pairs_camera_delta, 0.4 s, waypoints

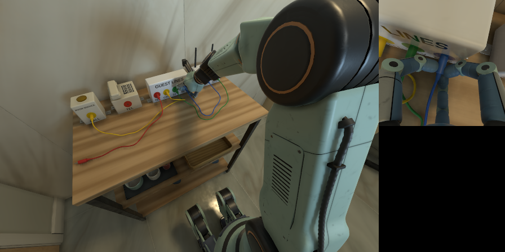R -20 -186 696, -41 8 91, 90 -9 42, 7, tips 0 -15 133, 4 9 130, -8 7 129. Base. Camera 460, 0 -63 -78

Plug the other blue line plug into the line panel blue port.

position x=+2 y=+1 z=-2 rotation rx=+0.1 ry=+0.3 rz=+0.3 grip=-7 thumb thumb_x=+0 thumb_y=+14 thumb_z=-10 index index_x=-9 index_y=-12 index_z=-10 middle middle_x=+12 middle_y=-9 middle_z=-9 | base forward=+0 left=+0 turn_left=+0.0
